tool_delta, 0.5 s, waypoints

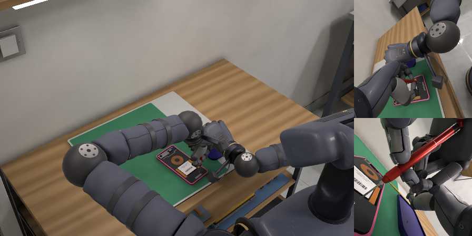R 108 960 1012, -26 64 73, -52 -72 45, 0, tips 35 65 102, 21 42 64, 5 40 64, -10 38 59, -22 38 55. L 89 941 866, -13 99 -11, -52 -16 -84, 0, tips 18 -37 106, 19 -57 108, 6 -46 62, -10 -43 56, -22 -42 51. Base. Camera 1796, 2 66 75, 100 -2 0

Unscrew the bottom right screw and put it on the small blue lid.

R500500500t500500500i500500501m500500500r500500500l500500500 L500497500505485600500t501493497i501505497m500500500r500500500l500500500
